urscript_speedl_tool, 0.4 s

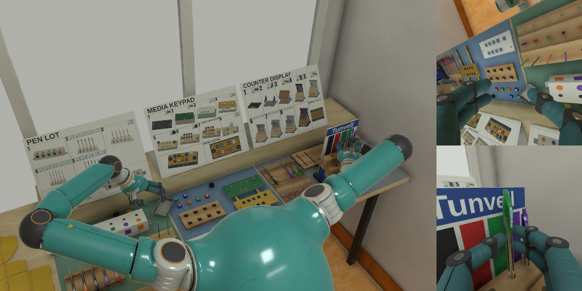R 554 1066 1352, 22 -2 97, 97 2 -22, 6, tips 0 -12 145, 12 11 146, -12 11 146. L -223 1024 966, 44 86 23, -88 47 -7, 50, tips 0 34 145, 12 -33 147, -12 -32 146. Base. Camera 1259, 0 63 78, 100 0 0

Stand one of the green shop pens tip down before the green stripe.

speedl(in_tool([-0.025, 0.002, 0.004, 0.00, 0.00, 0.00]), a=5) # right
rq_move(255) # right
set_thumb([0.000, 0.000, 0.000]) # right
set_index([0.000, 0.000, 0.000]) # right
set_middle([0.000, 0.000, 0.000]) # right
speedl(in_tool([0.000, 0.000, 0.000, 0.00, 0.00, 0.00]), a=5) # left
rq_move(154) # left
set_thumb([0.000, 0.000, 0.000]) # left
set_index([0.000, 0.000, 0.000]) # left
set_middle([0.000, 0.000, 0.000]) # left
set_base([0.000, 0.000, 0.000])
